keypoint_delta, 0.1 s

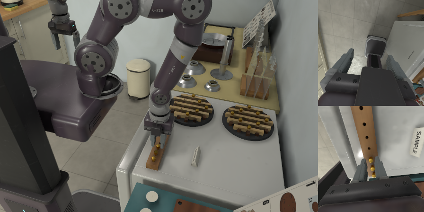R 17 644 602, -1 100 0, 97 0 -26, 24. L -396 473 1005, 0 100 0, 96 0 -27, 94. Base. Camera 704, 2 62 79, 100 -3 0

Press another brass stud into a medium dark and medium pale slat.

R500509500500499501500499500 L500500500 B500500500
